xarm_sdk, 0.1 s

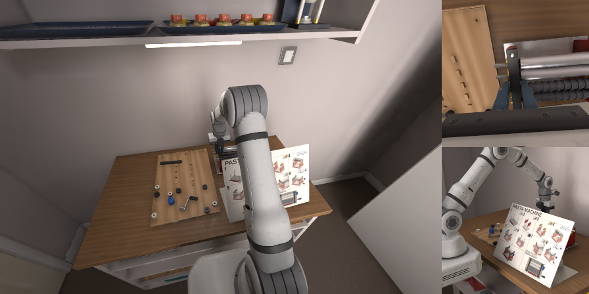R 655 23 986, 0 0 -100, 2 -100 0, 20. Base. Camera 6 135 1608, 73 -14 -67, -18 -98 0
arm.set_servo_cartesian([655.5, 23.5, 985.6, -179.8, -0.1, 0.9])
arm.set_gripper_position(157)
base.move(0.0, 0.0, 0.0)

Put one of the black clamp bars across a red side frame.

arm.set_servo_cartesian([655.7, 23.4, 985.4, -179.8, -0.1, 0.9])
arm.set_gripper_position(247)
base.move(0.1, 0.0, 0.0)
